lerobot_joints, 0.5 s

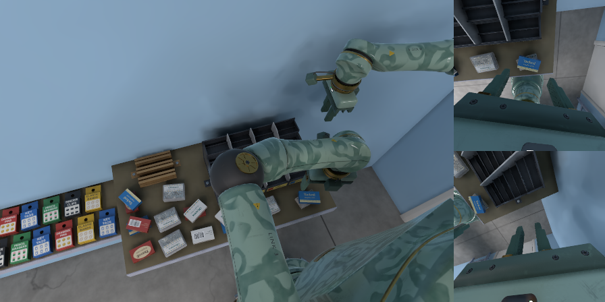R joints 99 52 -102 106 -118 99 -42, 445 -256 197, 0 0 -100, 91 -41 0, 24. L joints 94 -13 -109 93 114 -84 97, 293 -125 119, 1 0 -100, -54 -84 0, 78. Torso joints 446. Base. Camera 183 276 869, 40 -28 -87, -53 -85 3
{"right_j1.pos": 99.2, "right_j2.pos": 51.8, "right_j3.pos": -101.9, "right_j4.pos": 106.1, "right_j5.pos": -118.3, "right_j6.pos": 98.8, "right_j7.pos": -42.3, "right_grip.pos": 22, "left_j1.pos": 94.0, "left_j2.pos": -12.8, "left_j3.pos": -109.1, "left_j4.pos": 93.1, "left_j5.pos": 113.6, "left_j6.pos": -83.5, "left_j7.pos": 97.1, "left_grip.pos": 71, "t1.pos": 445.6, "forward.pos": 0.0, "left.pos": 0.0, "turn_left.pos": 0.0}

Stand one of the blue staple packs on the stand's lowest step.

{"right_j1.pos": 99.2, "right_j2.pos": 51.8, "right_j3.pos": -101.9, "right_j4.pos": 106.1, "right_j5.pos": -118.4, "right_j6.pos": 98.8, "right_j7.pos": -42.2, "right_grip.pos": 22, "left_j1.pos": 83.9, "left_j2.pos": -14.3, "left_j3.pos": -115.5, "left_j4.pos": 86.2, "left_j5.pos": 103.8, "left_j6.pos": -78.4, "left_j7.pos": 92.9, "left_grip.pos": 71, "t1.pos": 445.6, "forward.pos": 0.0, "left.pos": 0.0, "turn_left.pos": 0.0}
